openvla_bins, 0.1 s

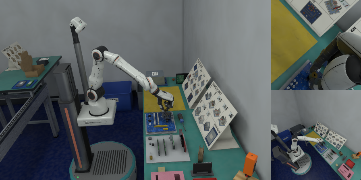R 231 149 1840, 9 89 45, 96 -19 19, 1, tips 16 49 177, 26 80 178, 9 63 99, -14 58 88, -31 58 80. Base. Camera 1048, -9 -88 -46

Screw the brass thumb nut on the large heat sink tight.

128 128 128 128 128 128 0 129 129 128 128 128 128 128 128 128 128 128 128 128 128 128 128 128 128
